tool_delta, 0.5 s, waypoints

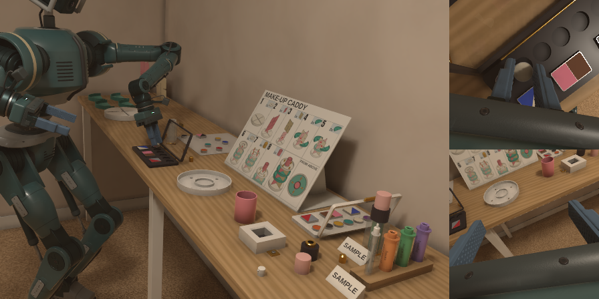R -371 284 1009, 92 35 19, 20 1 -98, 110. L -224 469 1504, 35 93 -14, -39 1 -92, 25. Base. Camera 509, 2 31 95, 100 -7 0

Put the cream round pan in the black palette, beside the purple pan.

R500500501500501500500 L499501516500500500496 B500500500
